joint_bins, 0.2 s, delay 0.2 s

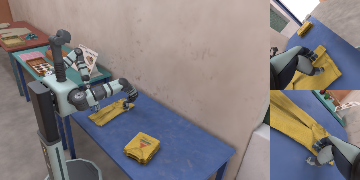R joints 104 15 26 73 -2 -38 -85, 534 -108 27, -13 -10 -99, 13 98 -12, 34, tips 13 16 104, 17 63 105, 3 63 105, -11 63 102. L joints 118 16 37 136 2 14 -73, 276 -4 80, -12 -2 -99, -15 99 0, 34, tips 13 -16 105, 18 -63 105, 3 -63 105, -10 -63 102. Torso joints 735. Base. Camera -481 -1304 1151, 59 63 -51, 74 -68 2

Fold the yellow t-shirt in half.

128 128 128 128 128 128 128 110 128 128 128 128 128 128 128 128 129 128 128 128 128 128 128 128 128 128 128 108 128 128 128 128 128 128 128 128 128 128 128 128 128 128 128 128
